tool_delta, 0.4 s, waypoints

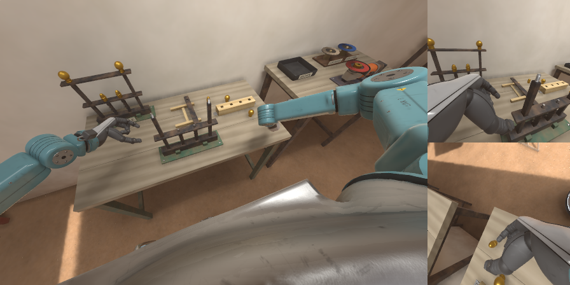R 291 527 495, 22 35 91, 41 82 -41, 31, tips 15 15 124, 15 78 125, 6 44 74. L -289 430 321, 66 71 25, 35 0 -94, 37, tips 15 -11 124, 15 -83 126, 6 -44 74. Base. Head -21 57. Camera 633, 0 84 54, 100 0 0

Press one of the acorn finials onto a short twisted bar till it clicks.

R511524519527476455501t500500500i500500500m500501500 L500500500500500500499t499500500i500500500m500500500 B500500500 E500500
